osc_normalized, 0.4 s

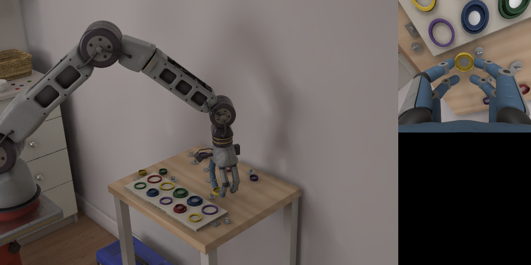R 801 -394 847, 1 0 -100, 34 94 0, 33, tips 18 -25 147, 18 24 146, -18 17 145, -18 -18 145. Base. Camera -123 -1353 1634, 60 69 -41, 74 -67 -5

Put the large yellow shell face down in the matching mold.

[-0.176, 0.500, 0.076, 0.000, 0.000, 0.000, 0.72, 0.000, 0.000, 0.000, 0.000, 0.000, 0.000, 0.000, 0.000, 0.000, 0.000, 0.000, 0.000, 0.000, 0.000, 0.000]
